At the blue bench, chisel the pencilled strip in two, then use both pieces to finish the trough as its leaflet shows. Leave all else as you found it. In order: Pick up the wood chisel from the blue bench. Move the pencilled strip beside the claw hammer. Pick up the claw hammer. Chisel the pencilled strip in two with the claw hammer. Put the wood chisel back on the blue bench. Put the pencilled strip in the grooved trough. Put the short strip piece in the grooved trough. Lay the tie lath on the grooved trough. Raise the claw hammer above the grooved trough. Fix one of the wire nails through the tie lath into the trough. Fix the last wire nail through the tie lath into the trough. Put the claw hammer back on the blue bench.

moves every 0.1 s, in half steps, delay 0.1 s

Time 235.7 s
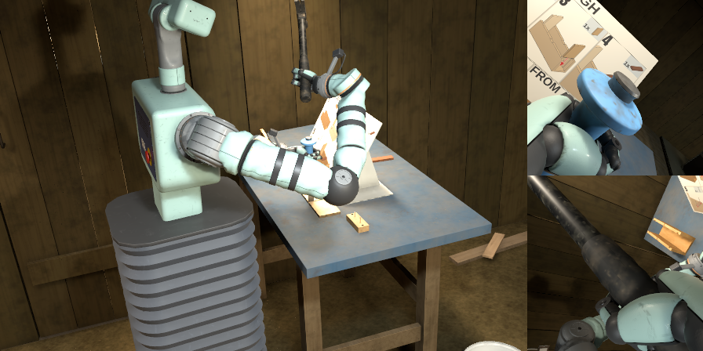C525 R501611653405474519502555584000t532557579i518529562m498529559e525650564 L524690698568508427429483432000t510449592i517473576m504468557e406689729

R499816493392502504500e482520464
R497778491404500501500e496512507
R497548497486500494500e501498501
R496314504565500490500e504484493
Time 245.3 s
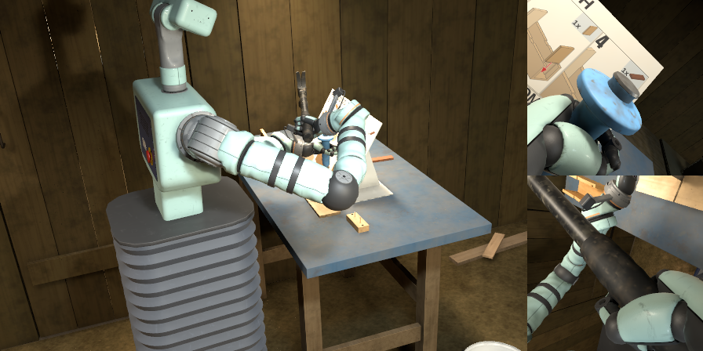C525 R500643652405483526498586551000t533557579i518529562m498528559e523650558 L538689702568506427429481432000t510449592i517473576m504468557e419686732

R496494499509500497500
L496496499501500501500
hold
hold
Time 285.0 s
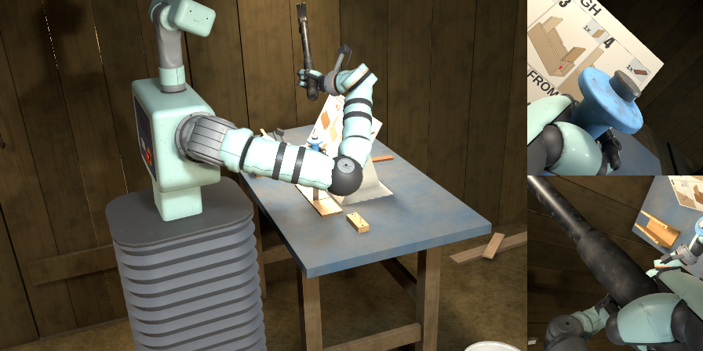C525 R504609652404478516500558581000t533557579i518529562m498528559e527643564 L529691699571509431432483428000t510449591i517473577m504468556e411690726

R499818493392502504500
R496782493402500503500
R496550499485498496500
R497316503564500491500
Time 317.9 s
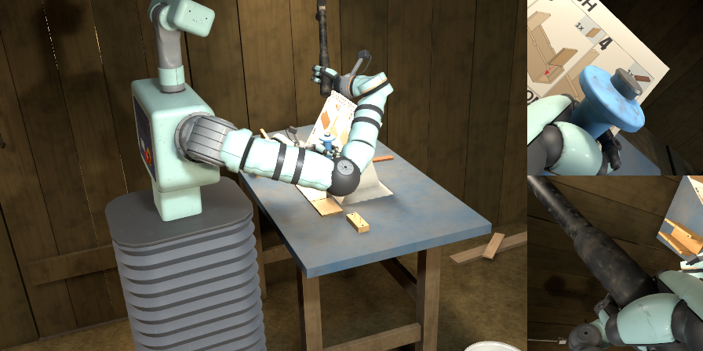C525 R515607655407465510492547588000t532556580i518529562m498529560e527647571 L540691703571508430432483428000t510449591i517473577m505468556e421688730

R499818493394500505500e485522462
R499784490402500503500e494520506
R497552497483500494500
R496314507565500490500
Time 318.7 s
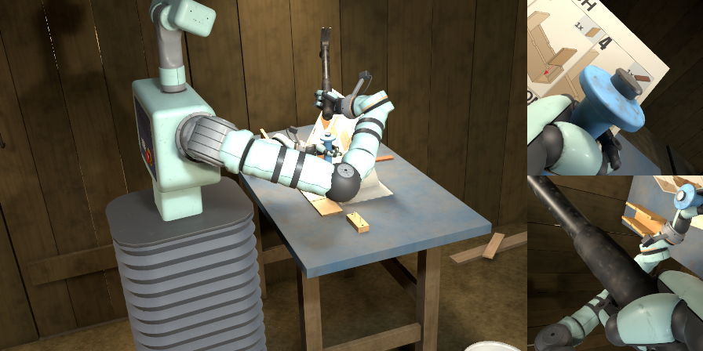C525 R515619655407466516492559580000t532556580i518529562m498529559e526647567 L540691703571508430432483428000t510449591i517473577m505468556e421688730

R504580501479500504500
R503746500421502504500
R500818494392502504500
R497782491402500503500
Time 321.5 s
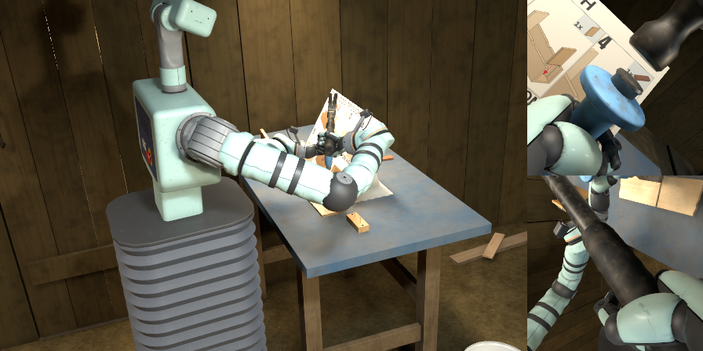C525 R516648655409470527489582555000t534556579i518530563m499528561e524652564 L541691703571509430432483428000t510449591i517473577m505468556e421688730

R496310501575500497500
R501400501542500501500
R506578500480502503500
R501744499421502504500
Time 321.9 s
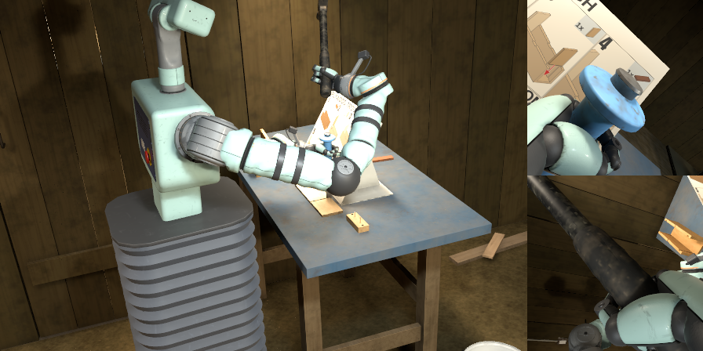C525 R515607655407465510492547588000t532556580i518529562m498529560e527647571 L540691703571508430432483428000t510449591i517473577m505468556e421688730

R499818493394500505500
R497782491404500501500
R496550499483500494500
R494332506558500491500
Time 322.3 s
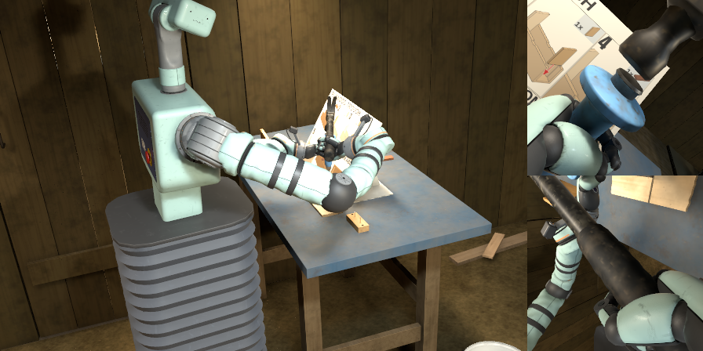C525 R516666654409473532487591540000t532556580i517529562m498529560e523654565 L540691703571509430432483428000t510449591i517473577m505468556e421688730

R494336503557498492500
R496430499
hold
R504498501506500500500
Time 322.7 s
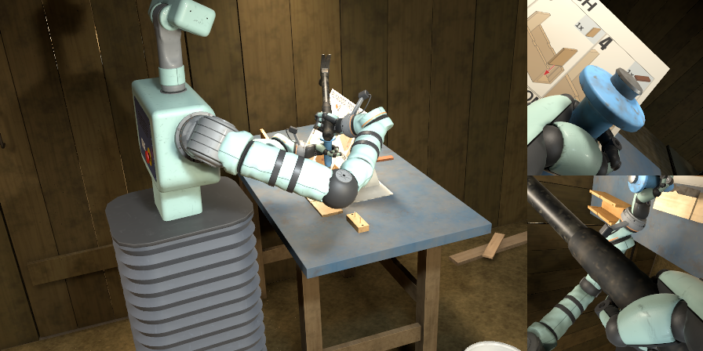C525 R515641655408469524491577563000t532556580i517529562m498529559e524651564 L540691703571508430432483428000t510449591i517473577m505468556e421688730

hold
hold
hold
hold
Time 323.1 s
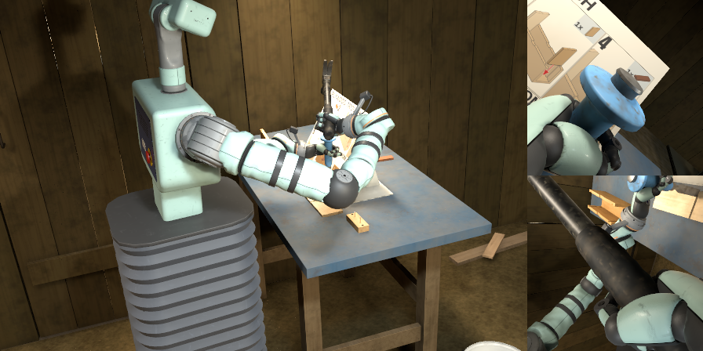C525 R516641655408468524490578562000t533556580i518529562m498529560e524651564 L540691703571508430432483428000t510449591i517473577m505468556e421688730

L496500501
L496492501
L492490500
L482490495
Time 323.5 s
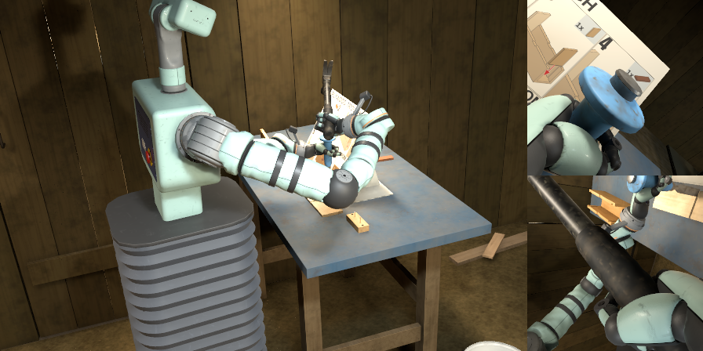C525 R516642655408468524490578562000t533556580i518529562m498529560e524651564 L540691703571508430432482429000t510449591i517473577m504468556e421688730

L475492491
L473496490
L483496491
R496496499
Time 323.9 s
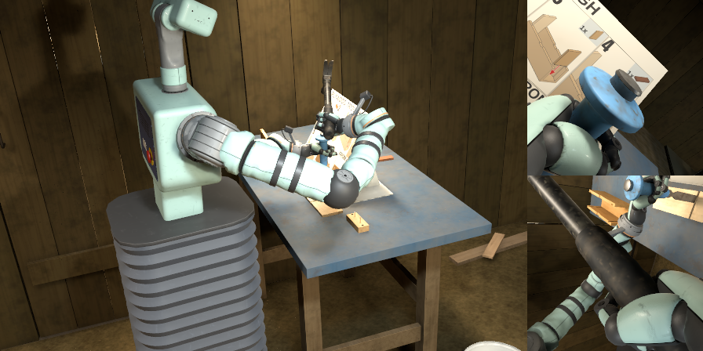C525 R516641655408468524490578562000t533556580i518529562m498529560e524651564 L536690702572507430432482429000t510449591i517473577m504468556e416689729

L499498499
hold
R494494497
R482492495506496497500 L500498497503502503500
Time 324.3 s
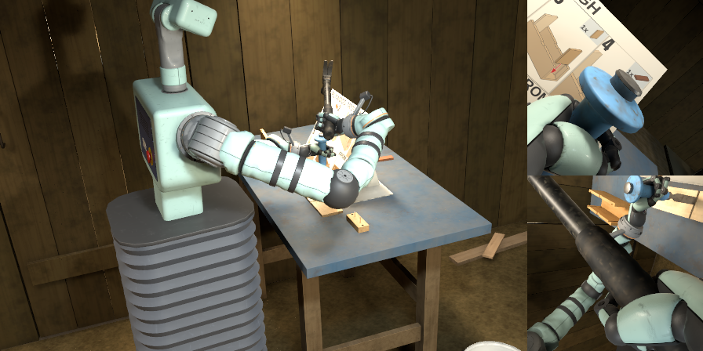C525 R516642655408468524490578562000t533556580i518529562m498529560e524651564 L536690702571506430432482429000t510449591i517473577m504468556e416689728

R472492494501492499500 L503502497504502504500
R479494495 L501504499
R492496497506498497500 L499506499
hold
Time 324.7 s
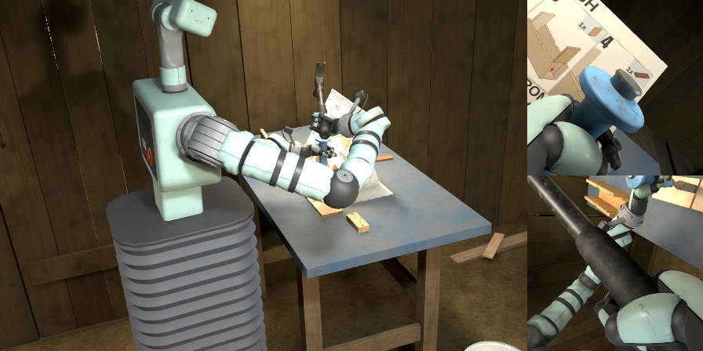C525 R512641654408468522487579559000t533556580i518529562m498528560e524651563 L536691702571509430432482429000t510449591i517473577m504468556e417688729

hold
L499504501499500501500
R499494501
hold
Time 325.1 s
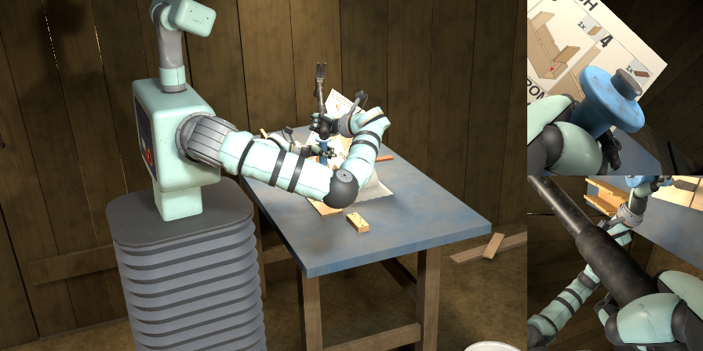C525 R512641654408468522487580559000t533556580i518529562m498529560e524651563 L536691701571510430432482429000t510449591i517473577m504468556e417688730

R497482500513500496500
R496422499534502495500
R497356497558504491500
R497328497569504488500
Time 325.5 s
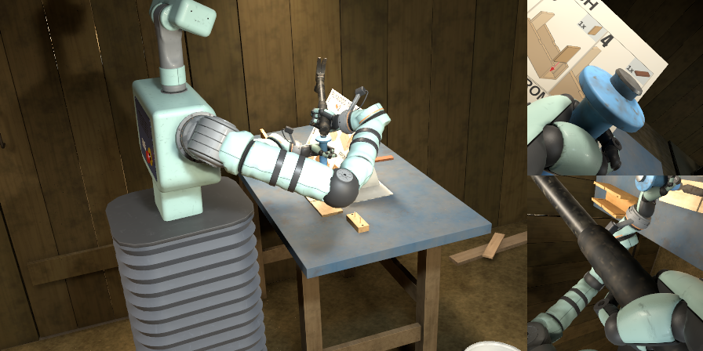C525 R512634654408468520488575565000t533556579i518529562m498528560e525650564 L536691702571510430432482429000t510449591i517473577m504468556e417688730

R496360496558504491500
R499540496494504497500e496502479
R500732497426502502500e482520447
R502820493394500505500e483528471
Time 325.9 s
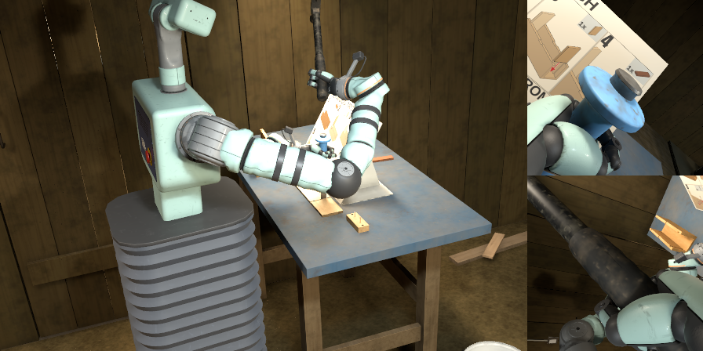C525 R512616653406470515495557582000t532556580i517529562m498529559e526647565 L536691702571510430432482429000t510449591i517473577m504468556e417688730

R500786492402500503500e493522510
R496552496483500494500e500502503
R493314504565500490500e506482489
R493228504592500491500e513476507
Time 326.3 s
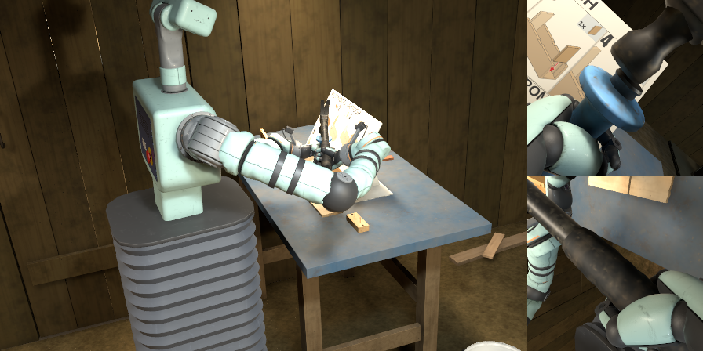C525 R513663653407477530491590542000t532556580i517529562m498529560e523652562 L537691702570510430432482429000t510449591i517473577m504468556e417688730

R496240501595500492500e515480533
R497308500575498497500e512488544
R500398500542498501500e505498531
R503578500480502503500e489522480
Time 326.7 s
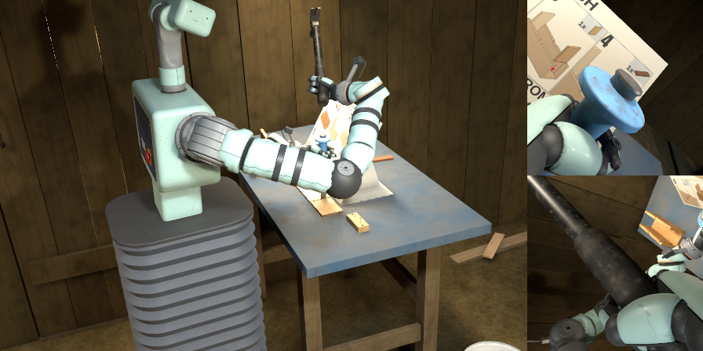C525 R512611653405470512494553585000t532556580i518529562m498529559e527645566 L536691702571510430432482429000t510449591i517473577m504468556e417688730

R501746499421502504500e479534453
R499818493394502505500e482532473 L499504499
R497782491401500501500e493522510
R494550497483500494500e501500501
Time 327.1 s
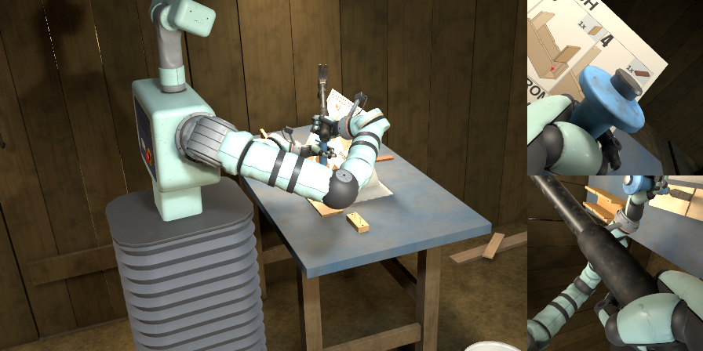C525 R513652653407474527491585552000t533556580i518529562m498529560e524651561 L536691701571510430432482429000t510449591i517473577m504468556e417688730

R496314504565500490500e506482489
R496228504593498490500e511476506
R494240503596498493500e514480534
R494310500575500497500e511490543
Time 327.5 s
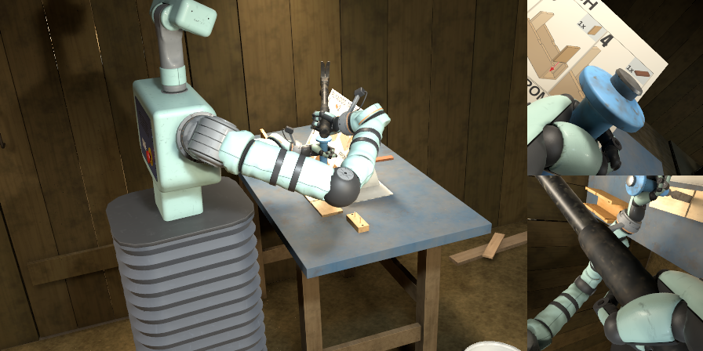C525 R512633653406472521494573568000t533556580i518529562m498529560e525648562 L536691702571510430432482429000t510449591i517473577m504468556e417688730

R500400500542500501500e507498530
R504578499480502503500e490520481
R501744499421502504500e479534453
R500818494391500505500e483530474
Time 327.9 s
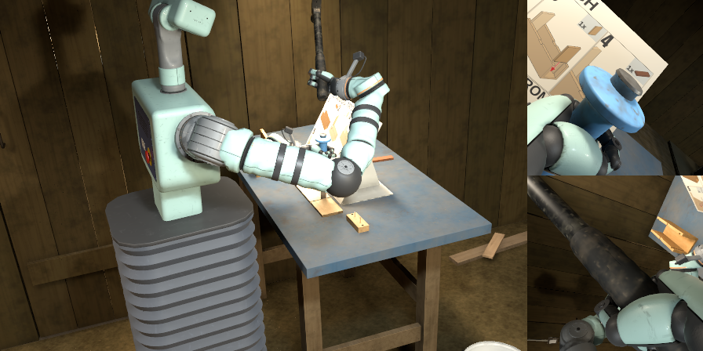C525 R512617653406470515495557582000t532556580i517529562m498529559e526647565 L536691702571510430432482429000t510449591i517473577m504468556e417688730

R497784491402500503500e494522511
R494550497485500496500e500500503
R493312504565500490500e506482489
R494228506593500490500e513474507
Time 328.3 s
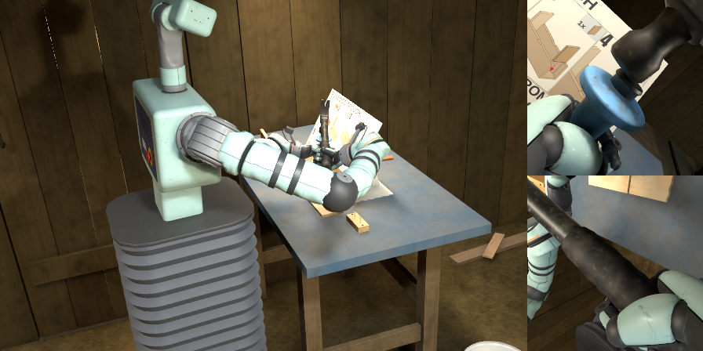C525 R513663653408476530490590542000t532556580i517529562m498529560e523652562 L537691702570510430432482429000t510449591i517473577m504468556e417688730

R496240501595500492500e515480536
R499308499574498495500e512490544
R500400500542500501500e507498533
R503578500482502504500e490520481
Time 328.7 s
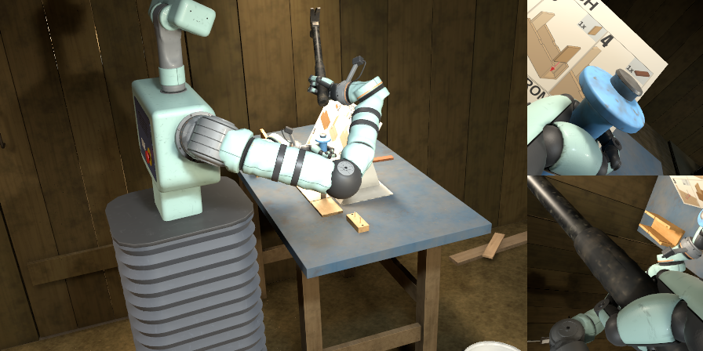C525 R512611653405470513495553585000t532556580i518529562m498529559e527645566 L536691701571510430432482429000t510449591i517473577m504468556e417688730

R501744499421502504500e479532453
R499820493391502505500e483532474
R497784491402500503500e493522510
R494550497485498496500e500500503
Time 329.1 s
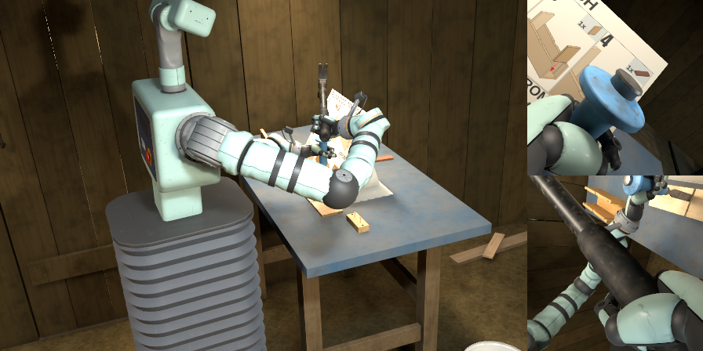C525 R513652653407474527491585552000t533556580i518529562m498529560e524651561 L536691701571510430432482429000t510449591i517473577m504468556e417688730

R496314504565500490500e506482489
R494230506593500490500e511476506
R494240503595500492500e515480536
R496308499574498495500e512490544
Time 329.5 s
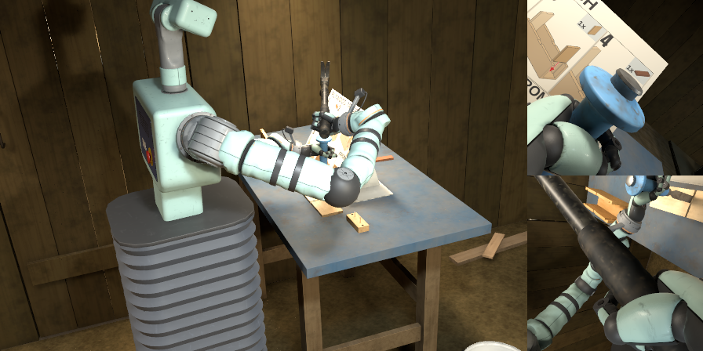C525 R512633653406472521493573568000t533556580i518529562m498529560e525648562 L536691702571511430432482429000t510449591i517473577m504468556e417688730

R501400499542500501500e507498530
R503578500480502503500e490520481
R501744499421502504500e479532453
R500818494394502505500e483530474
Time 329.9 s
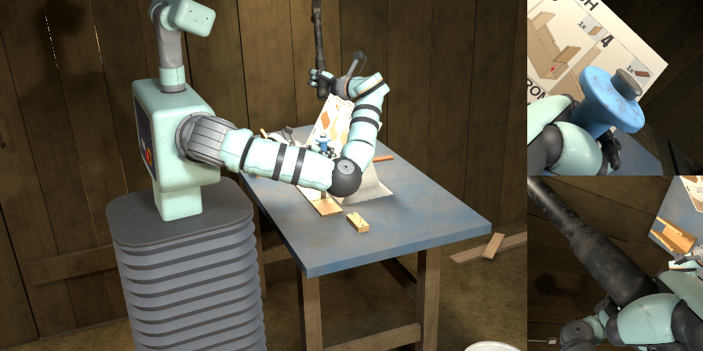C525 R512617653406470515495557582000t532556580i517529562m498529559e526647565 L536691702571510430432482429000t510449591i517473577m504468556e417688730

R497784491402500503500e494522511
R494550497483498494500e500502503
R496312504565500490500e504482490
R494228506592500491500e511474506
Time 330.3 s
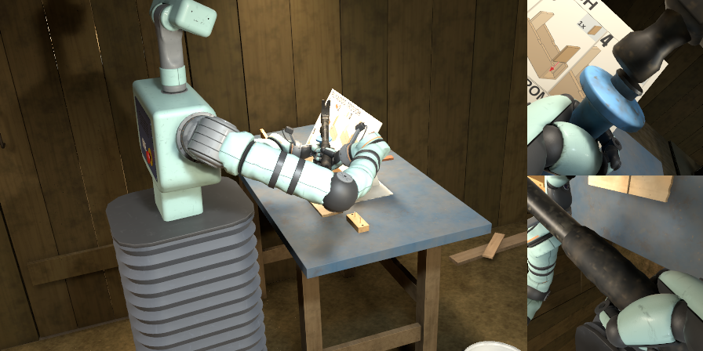C525 R513663653407477530491590542000t532556580i517529562m498529560e523652562 L536691702570510430432482429000t510449591i517473577m504468556e417688730

R493240501596498493500e515480536
R496310499575498497500e512492544
R501398499542500501500e507498530
R503578500480502503500e490520481
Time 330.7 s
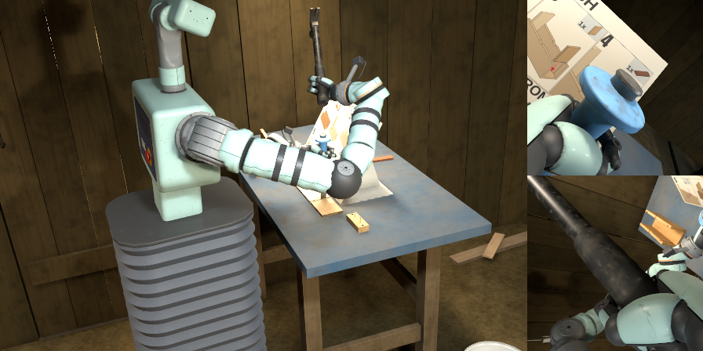C525 R511611653405470512494553585000t532556580i518529562m498529559e527645566 L536691701571510430432482429000t510449591i517473577m504468556e417688730

R501746499421502504500e479532453
R500818494392502504500e483530474
R497782491404500501500e494522511
R494550497485500496500e500502503
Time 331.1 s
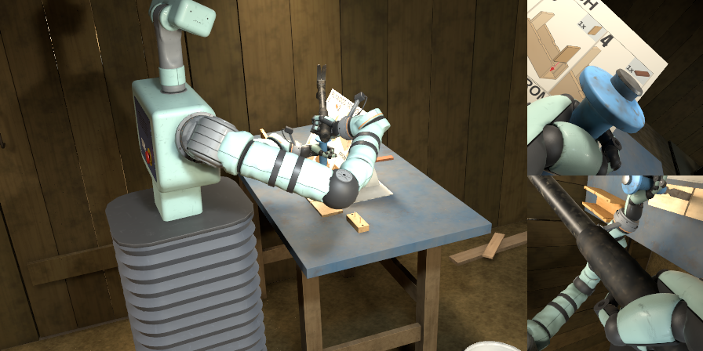C525 R513652653407474527491585551000t533556580i518529562m498528560e524651561 L536691701571510430432482429000t510449591i517473577m504468556e417688730

R494330503558500491500e504484487
R494334500557498492500e506482494
R494432497e501496501
R497488497e499506501
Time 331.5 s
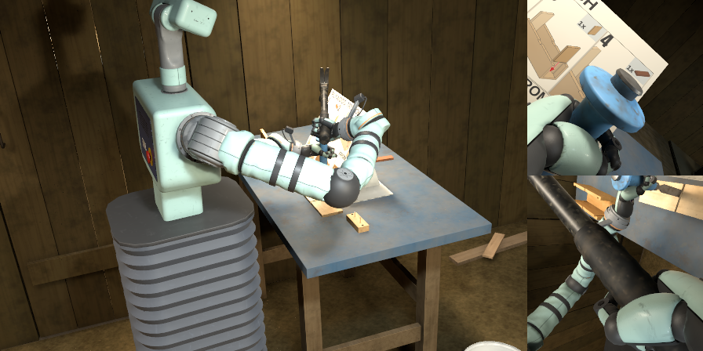C525 R512643653407474524493580559000t532556580i518529562m498529560e524649561 L536691702571510430432482429000t510449591i517473577m504468556e417688730

Re500504503
hold
hold
R496422501533500496500
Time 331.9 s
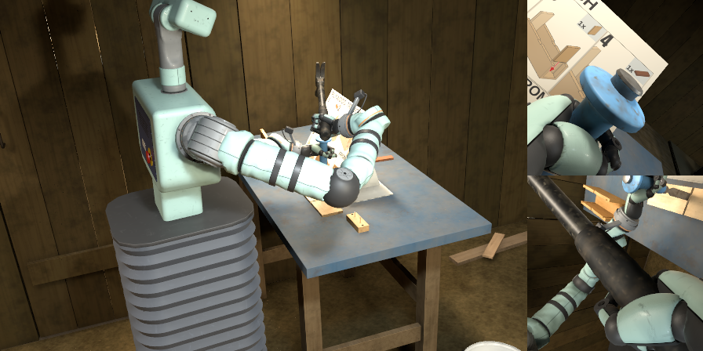C525 R512642652407473524492580560000t533556580i518529562m498529560e524649561 L536691702571510430432482429000t510449591i517473577m504468556e417688730

R497348503558502494500
R497320503569502494500
R497358500558500497500
R499538499494500500500
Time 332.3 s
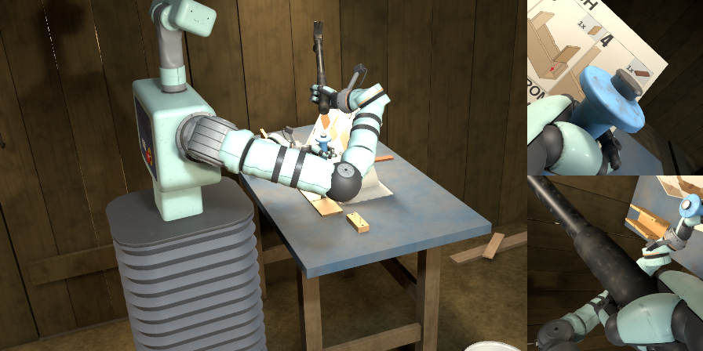C525 R512616653406470516495559581000t533556580i518529562m498528560e526646564 L536691702571510430432482429000t510449591i517473577m504468556e417688730

R500732497426502502500
R500818494394502505500
R499784493402500503500
R496552496483498494500
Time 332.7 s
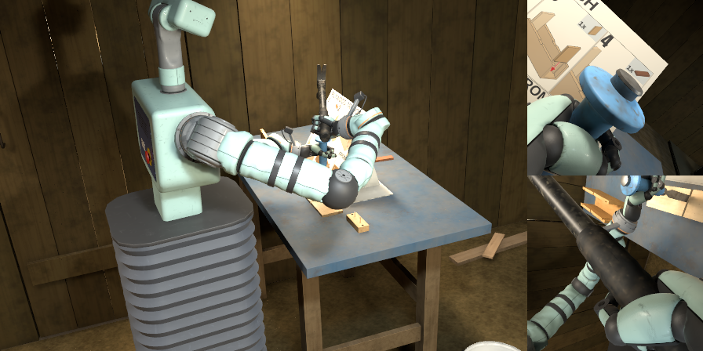C525 R513652653407475528492586551000t533556579i518529562m498529560e524651561 L536691701571510430432482429000t510449591i517473577m504468556e417688730

R494314503565500490500
R493228504592500491500
R494240503595500492500
R496310499575498497500
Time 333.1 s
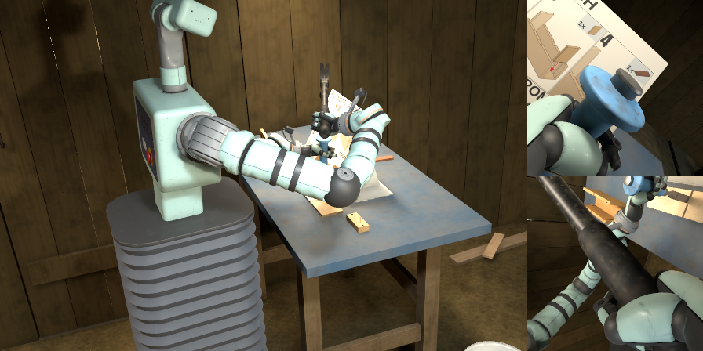C525 R512633653406473522494574567000t533556580i518529562m498529560e525648561 L536691702571511430432482429000t510449591i517473577m504468556e417688730

R500398500542498501500
R503578500480502503500
R501746499421502504500
R499816493394502505500
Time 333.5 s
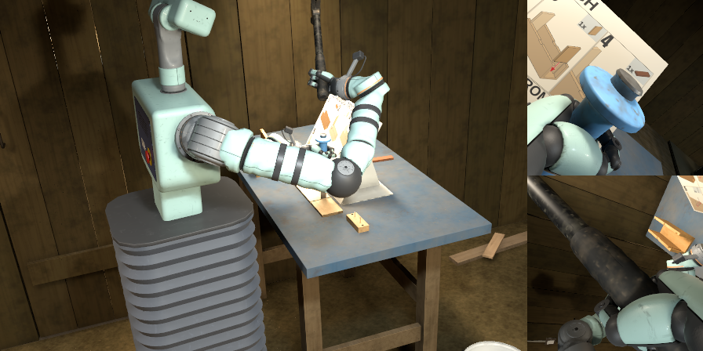C525 R512617653406471516495558581000t532556580i517529562m498529559e526647564 L536691702571510430432482429000t510449591i517473577m504468556e417688730

R497782491404500501500
R496550496483498494500
R496314504564500491500
R494230506592500491500
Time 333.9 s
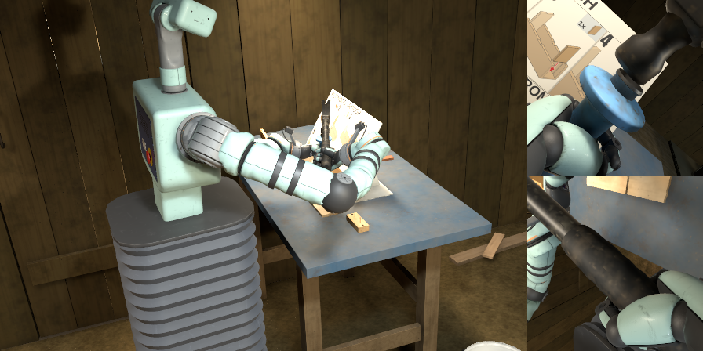C525 R513663652407478530491591541000t532556580i517529562m498530560e523652561 L536691702570511430432482429000t510449591i517473577m504468556e417688730

R494240503595500492500
R496310499575498497500
R500400500544498499500
R503578500480502503500
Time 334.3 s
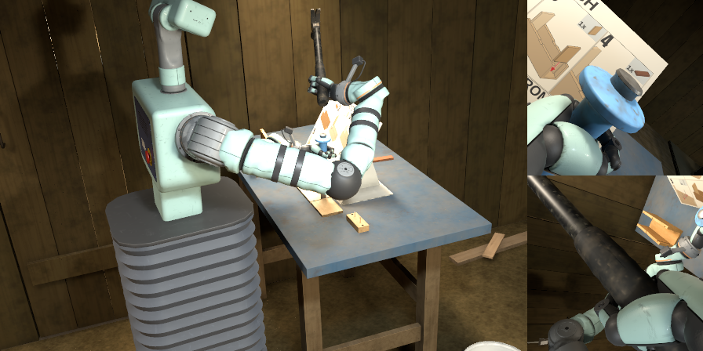C525 R512611652405470514495554584000t532556580i518529562m498529560e527646566 L536691702571510430432482429000t510449591i517473577m504468556e417688730

R501744499421502504500
R499818493394502505500
R497782491402500503500
R497550497483498494500
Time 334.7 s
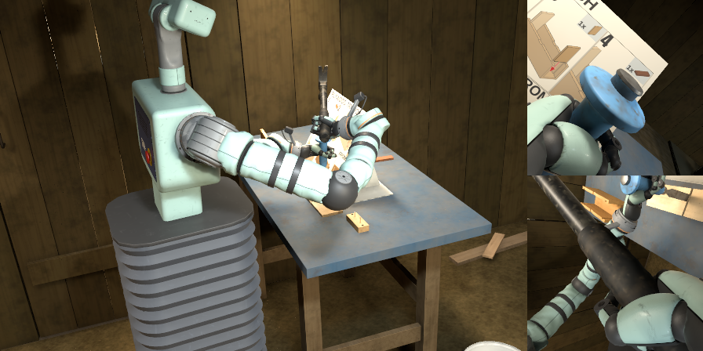C525 R512653653407475528492586551000t533556580i518530562m498529560e523651561 L536691701571510430432482429000t510449591i517473577m504468556e417688730

R496314504565500490500
R494228506593500490500
R494240503595498492500
R496310499575498497500
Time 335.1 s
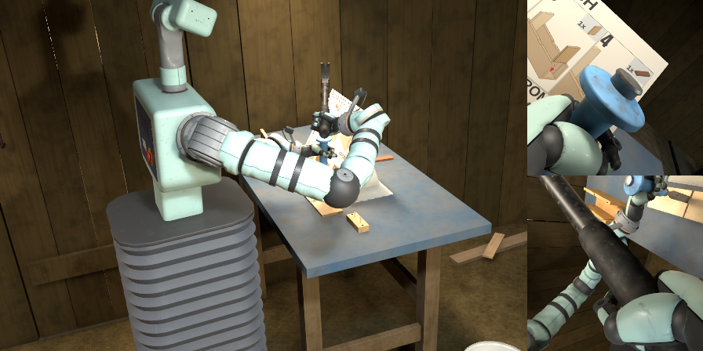C525 R512633653406473522495574567000t533556580i518529562m498529560e525648561 L536691702571511430432482429000t510449591i517473577m504468556e417688730

R499398499542500501500
R503578500480502503500
R501746499421502504500
R499818493392502507500
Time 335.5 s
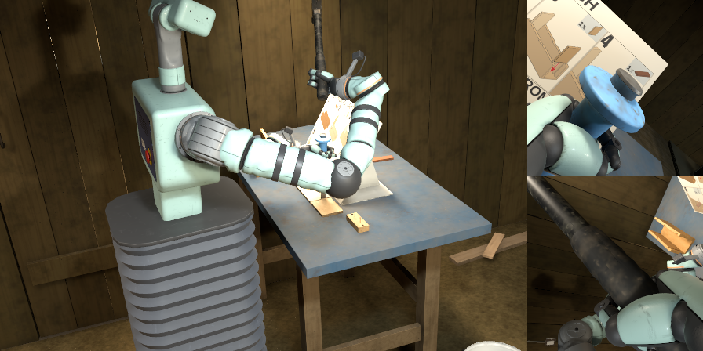C525 R512617653406471516496558582000t532556580i517529562m498529559e526648565 L536691702571510430432482429000t510449591i517473577m504468556e417688730

R497782491402500503500
R497548497483498494500
R496312504565500490500
R494228506593500490500
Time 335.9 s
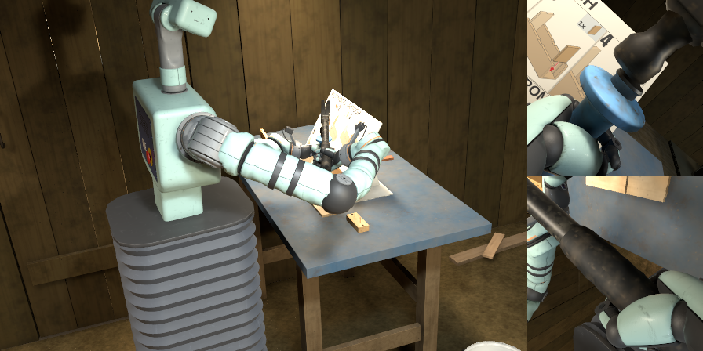C525 R513663652407478530491591540000t532556580i517529562m498530560e523652561 L536691702570511430432482429000t510449591i517473577m504468556e417688730

R494242503595498492500
R496308499575498497500
R500398500542500501500
R503578500480502503500e493508479
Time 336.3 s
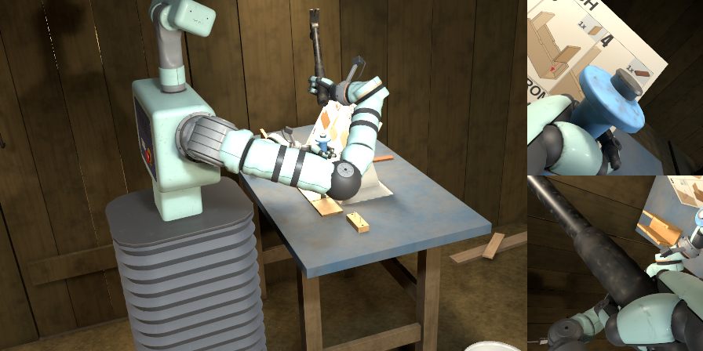C525 R511611652405471514495554584000t532556580i518529562m498529559e526646566 L536691702571510430432482429000t510449591i517473577m504468556e417688730

R501744499421502504500e482520447
R500818492394500505500e485526476
R499782490402500503500e496524515
R494550497483500494500e500502503
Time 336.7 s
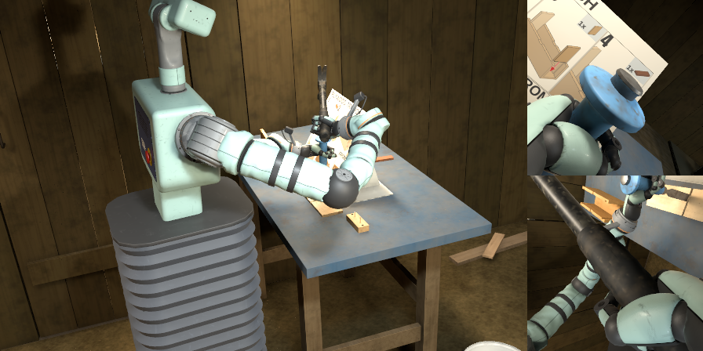C525 R512653653407475527492586551000t533556580i518529562m498529560e524650561 L536691701571510430432482429000t510449591i517473577m504468556e417688730

R494314506565500490500e504482487
R494228506593500490500e513472504
R496240501595500492500e515480533
R496308499575498497500e512492544
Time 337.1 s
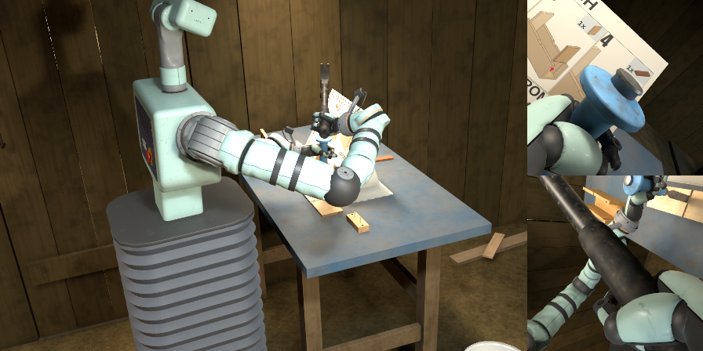C525 R512633653406473522495574567000t533556580i518529562m498529560e525647561 L536691702570510430432482429000t510449591i517473577m504468556e417688730

R500398500542498501500e505498531
R503576500480502503500e490518484
R501744499422502503500e481532454
R499818493394500505500e485532476
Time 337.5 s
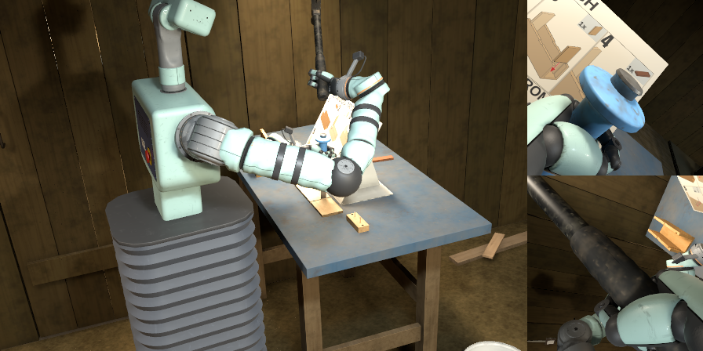C525 R512617653406471516495558581000t532556580i517529562m498529559e526646564 L536691702571510430432482429000t510449591i517473577m504468556e417688730

R497780491402500503500e494522514
R496548496483500494500e500500503
R494332503560500490500e503482486
R493336501557500492500e507482493
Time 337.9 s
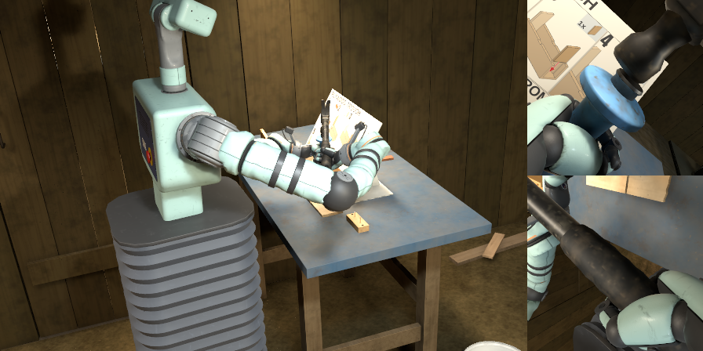C525 R513663652407478530491591540000t532556580i517529562m498530560e523651561 L537691702570511430432482429000t510449591i517473577m504468556e417688730

R494430497e503496500
R497488497e499508504
R501496501506500500500e500504506
Re500502503
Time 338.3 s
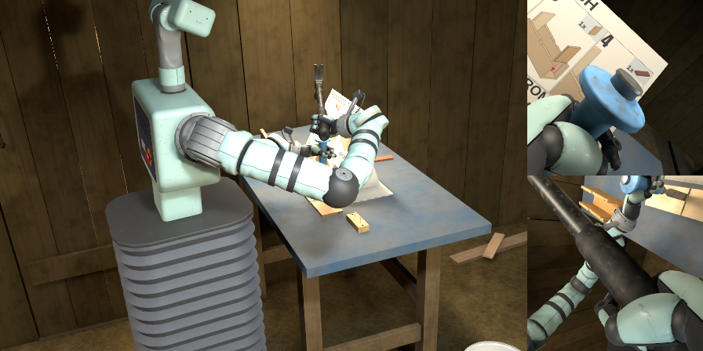C525 R512642652407475525494580559000t533556580i518529562m498529560e524648560 L536691702571510430432482429000t510449591i517473577m504468556e417688730

Rt497506496
L494500500
L496488501
R497496500 L500476497
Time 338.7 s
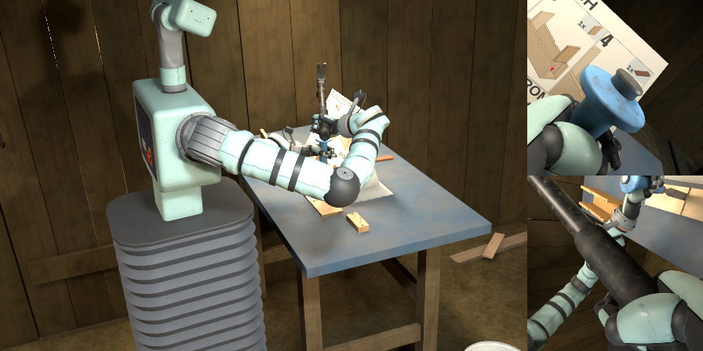C525 R512642652407474525493580559000t533556580i518529562m498529560e524648560 L536691702571511430432482429000t510449591i517473577m504468556e417688730

L513476485
L526484472499500499500
L534492464
L540496458499498499500
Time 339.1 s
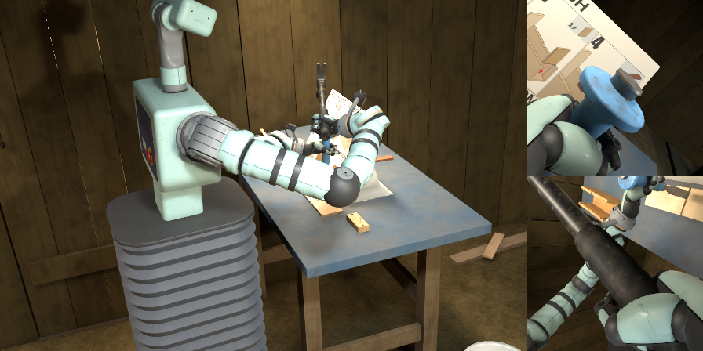C525 R512642653407474525493580559000t533556580i518529562m498529560e524648560 L539688699571509430432481429000t510449591i517473577m504468556e421689728

L540498458
L539498462
L529504472500498500500
L516510482
